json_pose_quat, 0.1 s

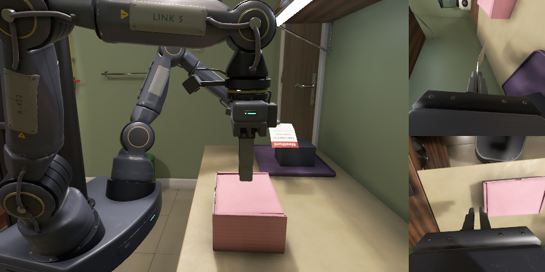R 481 -175 176, 1 0 -100, -21 98 0, 11. L 517 287 170, 66 -71 -23, -6 25 -97, 0. Base. Camera 532 -602 341, -27 93 -24, 96 27 -1
{"right": {"position": [0.481, -0.175, 0.176], "rotation": [0.003, -0.105, 0.994, 0.001], "gripper": 0.011}, "left": {"position": [0.517, 0.287, 0.170], "rotation": [0.265, -0.238, 0.746, -0.562], "gripper": 0.000}, "base": [0.000, 0.000, 0.000]}

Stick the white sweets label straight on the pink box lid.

{"left": {"position": [0.504, 0.226, 0.173], "rotation": [0.268, -0.236, 0.746, -0.562]}}
